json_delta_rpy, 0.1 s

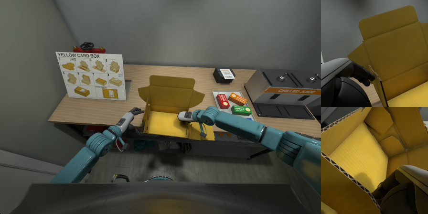R 479 -142 779, 29 -10 -95, 36 93 1, 0, tips 15 37 125, 21 50 125, 4 52 124. L 412 105 881, 32 -50 -81, -90 11 -42, 96, tips 16 11 124, 21 -103 125, 4 -101 125. Base. Head 0 54. Camera 115 1 1432, 58 0 -81, 0 -100 0

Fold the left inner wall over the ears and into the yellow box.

{"left": {"position": {"x": -10.3, "y": -4.9, "z": -3.3}, "rotation": {"roll": 0.8, "pitch": -1.5, "yaw": 3.5}, "grip": 0.99}}
